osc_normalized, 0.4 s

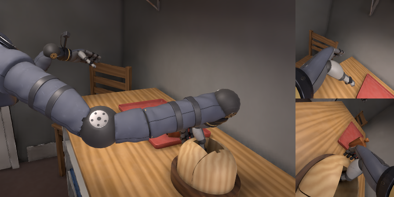R 536 -503 87, 13 2 -99, 17 99 4, 68, tips 15 4 124, 22 88 126, 4 87 125, -13 86 122, -28 87 110. L 557 200 220, 73 -49 -48, -62 -77 -15, 96, tips 15 12 123, 21 -106 124, 4 -106 125, -13 -107 122, -28 -104 102. Base. Camera -3 -946 502, 58 73 -35, 79 -61 4

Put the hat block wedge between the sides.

[0.000, 0.000, 0.000, 0.000, 0.000, 0.000, -0.45, 0.001, 0.033, 0.009, -0.006, -0.007, 0.000, 0.000, 0.000, 0.000, 0.000, 0.000, 0.000, -0.002, 0.017, -0.006, 0.000, 0.000, 0.000, 0.000, 0.000, 0.000, -1.00, 0.000, 0.000, 0.000, 0.000, 0.000, 0.000, 0.000, 0.000, 0.000, 0.000, 0.000, 0.000, 0.000, 0.000, 0.000, 0.000, 0.000, 0.000]
